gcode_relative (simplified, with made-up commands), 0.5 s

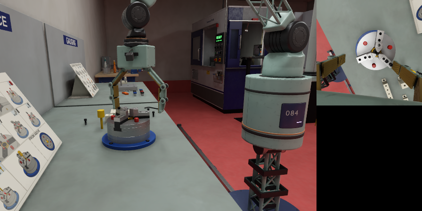R 176 -712 108, 0 -1 -100, -49 -87 1, 176. Camera 977 -755 307, -96 15 -22, 15 99 -1

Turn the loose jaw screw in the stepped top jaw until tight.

G91 G1 X18.2 Y5.4 Z0.5 A0.2 B0.1 C-13.1 S176.0
